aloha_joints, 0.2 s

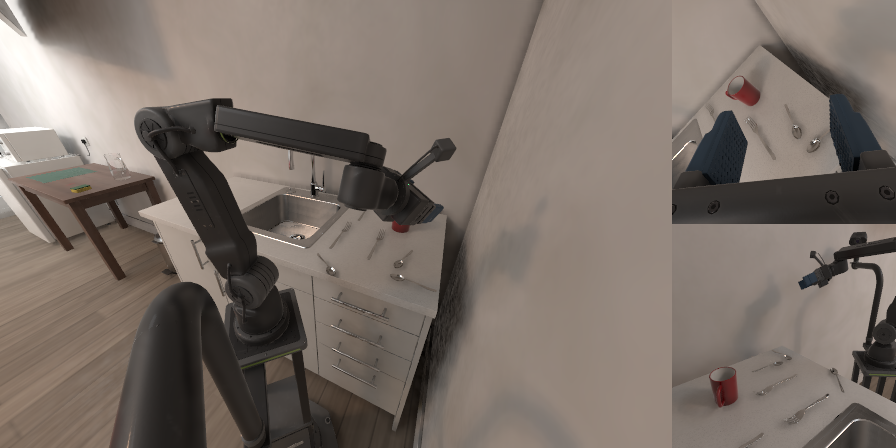R joints 34 -20 118 70 54 116, 342 -82 322, 87 33 -36, 21 -92 -34, 70. Camera 50 -415 502, 29 82 -50, 94 -33 0
[0.592, -0.348, 2.061, 1.222, 0.950, 2.029, 0.74]

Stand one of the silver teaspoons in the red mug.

[0.378, -0.209, 2.000, 1.016, 0.902, 2.180, 0.66]
